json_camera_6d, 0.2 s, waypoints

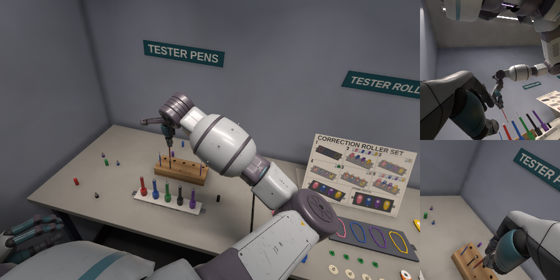R -164 1 821, -11 74 67, -21 -67 71, 0, tips 21 43 154, 25 65 155, 9 54 86. L -470 280 616, 71 -12 69, -28 86 43, 30, tips 22 -33 154, 30 -83 155, 6 -84 154. Base. Camera 1598, 8 -80 -60
{"right": {"position": [-0.164, 0.001, 0.821], "rotation": [-0.972, 0.064, -0.228, -0.211, -0.672, 0.710], "gripper": 0.000, "thumb": [0.021, 0.043, 0.154], "index": [0.025, 0.065, 0.155], "middle": [0.009, 0.054, 0.086]}, "left": {"position": [-0.470, 0.280, 0.616], "rotation": [0.647, 0.499, -0.577, -0.277, 0.859, 0.431], "gripper": 0.030, "thumb": [0.022, -0.033, 0.154], "index": [0.030, -0.083, 0.155], "middle": [0.006, -0.084, 0.154]}, "base": [0.000, 0.000, 0.000]}

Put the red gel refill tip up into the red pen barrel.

{"right": {"position": [-0.237, 0.007, 0.745], "rotation": [-0.972, 0.065, -0.228, -0.212, -0.668, 0.714], "gripper": 0.000, "thumb": [0.022, 0.050, 0.152], "index": [0.026, 0.064, 0.154], "middle": [0.009, 0.054, 0.087]}, "left": {"position": [-0.470, 0.280, 0.616], "rotation": [0.647, 0.498, -0.578, -0.278, 0.859, 0.430], "gripper": 0.031, "thumb": [0.022, -0.033, 0.154], "index": [0.030, -0.083, 0.154], "middle": [0.006, -0.083, 0.154]}, "base": [0.000, -0.001, 0.001]}
